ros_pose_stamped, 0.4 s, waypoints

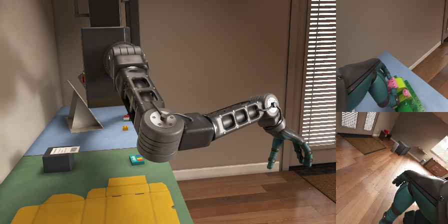R 506 -406 926, 0 0 -100, 100 0 0, 96, tips 15 -12 123, 21 106 124, 4 106 125, -13 107 122. L 205 904 940, 12 -3 -99, -32 -95 -1, 16, tips 18 -25 107, 17 -66 108, 7 -45 63, -10 -43 56. Base. Camera -86 -1243 1334, 24 94 -23, 97 -25 -3
right_pose: {position: {x: 0.5061, y: -0.4062, z: 0.9263}, orientation: {x: 0.707, y: 0.707, z: 0.000, w: 0.000}}
right_gripper: {position: 0.0960}
right_thumb: {thumb_x: 0.0150, thumb_y: -0.0120, thumb_z: 0.1231}
right_index: {index_x: 0.0211, index_y: 0.1057, index_z: 0.1242}
right_middle: {middle_x: 0.0040, middle_y: 0.1063, middle_z: 0.1253}
right_ring: {ring_x: -0.0125, ring_y: 0.1067, ring_z: 0.1216}
left_pose: {position: {x: 0.2049, y: 0.9037, z: 0.9404}, orientation: {x: 0.985, y: -0.162, z: 0.063, w: 0.006}}
left_gripper: {position: 0.0160}
left_thumb: {thumb_x: 0.0176, thumb_y: -0.0246, thumb_z: 0.1072}
left_index: {index_x: 0.0172, index_y: -0.0665, index_z: 0.1082}
left_middle: {middle_x: 0.0067, middle_y: -0.0449, middle_z: 0.0630}
left_ring: {ring_x: -0.0103, ring_y: -0.0433, ring_z: 0.0555}
base: {forward: 0.0000, left: 0.0000, turn_left: 0.000}

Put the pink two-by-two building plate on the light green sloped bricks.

right_pose: {position: {x: 0.5060, y: -0.4067, z: 0.9267}, orientation: {x: 0.707, y: 0.707, z: 0.000, w: 0.000}}
right_thumb: {thumb_x: 0.0149, thumb_y: -0.0120, thumb_z: 0.1231}
left_pose: {position: {x: 0.2041, y: 0.9038, z: 0.9392}, orientation: {x: 0.986, y: -0.157, z: 0.062, w: 0.007}}
left_gripper: {position: 0.0197}
left_thumb: {thumb_x: 0.0171, thumb_y: -0.0211, thumb_z: 0.1072}
left_index: {index_x: 0.0167, index_y: -0.0696, index_z: 0.1082}
left_ring: {ring_x: -0.0102, ring_y: -0.0433, ring_z: 0.0555}
base: {forward: 0.0001, left: 0.0000, turn_left: 0.000}
